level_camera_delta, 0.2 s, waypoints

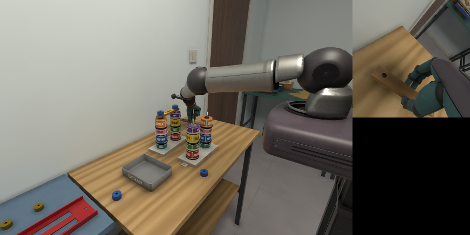R 97 431 1098, -1 100 0, 46 0 89, 21, tips 15 28 124, 23 64 125, 6 63 126, -10 42 57, -22 41 52. Base. Camera 1283, 0 35 94, 100 0 0

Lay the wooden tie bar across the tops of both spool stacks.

R518451474500478500486t502520494i499490497m500489495r500500500l500501499
